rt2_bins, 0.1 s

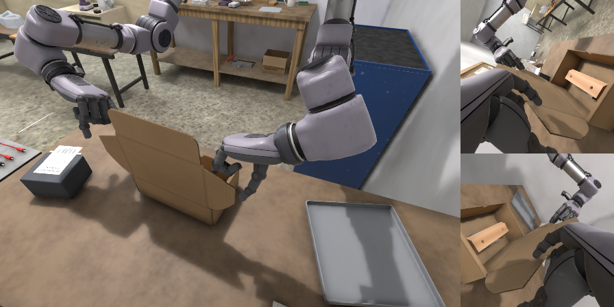R 637 -164 214, 37 29 -88, -24 95 21, 46, tips 15 5 125, 24 88 125, 5 43 74, -11 40 66, -27 38 60. L 633 174 213, 37 -29 -88, 22 95 -21, 42, tips 15 -7 125, 24 -85 126, 5 -43 74, -11 -40 66, -27 -38 59. Base. Camera 892 303 561, -65 -32 -69, -44 90 1

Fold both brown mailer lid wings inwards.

0 128 130 126 128 132 129 150 128 128 128 127 127 128 128 128 128 128 128 128 128 128 128 128 127 126 127 130 129 162 128 124 128 127 131 128 128 128 126 128 128 127 128 128 127 128 128 128
